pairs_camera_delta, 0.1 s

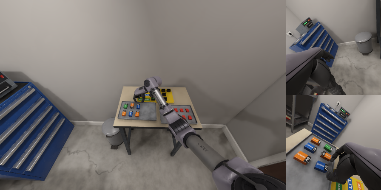R -31 47 802, -4 72 69, -98 -16 12, 19, tips 15 23 124, 23 70 126, 5 43 74, -11 40 66, -27 38 59. L -394 534 403, 0 71 70, 66 53 -53, 96, tips 15 12 123, 26 -105 124, 5 -106 125, -16 -106 122, -40 -102 103. Base. Head -41 45. Camera 655, 0 -71 -70

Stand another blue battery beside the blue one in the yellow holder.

R: position x=-5 y=+8 z=+7 rotation rx=-0.4 ry=+0.2 rz=-0.1 grip=-1 thumb thumb_x=+0 thumb_y=+0 thumb_z=+0 index index_x=+0 index_y=+0 index_z=+0 middle middle_x=+0 middle_y=+0 middle_z=+0 ring ring_x=+0 ring_y=+0 ring_z=+0 little little_x=+0 little_y=+0 little_z=+0 | L: position x=+0 y=+0 z=+0 rotation rx=+0.1 ry=+0.1 rz=-0.1 | base forward=+0 left=+0 turn_left=+0.0
